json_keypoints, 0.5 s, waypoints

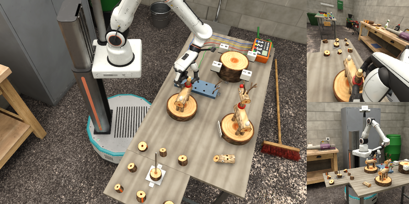R 452 -232 998, 17 -36 -92, -91 -42 0, 20, tips 25 37 155, 24 95 157, 9 63 94, -14 59 84, -31 58 76. Base. Camera 244 -1112 2026, 1 60 -80, 100 -2 0
{"arm": {"points": [431.5, -188.1, 1107.8, 470.3, -223.3, 997.9, 433.5, -240.3, 997.8], "thumb": [25.2, 37.0, 154.8], "index": [24.1, 95.0, 156.6], "middle": [9.1, 62.6, 94.1], "ring": [-14.0, 59.3, 84.3], "little": [-30.7, 57.7, 76.2]}, "base": [0.0, 0.0, 0.000]}

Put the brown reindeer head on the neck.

{"arm": {"points": [433.0, -189.4, 1108.8, 473.9, -222.2, 998.2, 430.5, -242.0, 998.4], "thumb": [24.2, 32.9, 154.8], "index": [23.1, 100.4, 156.6], "middle": [9.1, 61.8, 103.8], "ring": [-14.0, 57.3, 91.2], "little": [-30.9, 56.6, 79.4]}, "base": [0.1, -0.1, 0.000]}
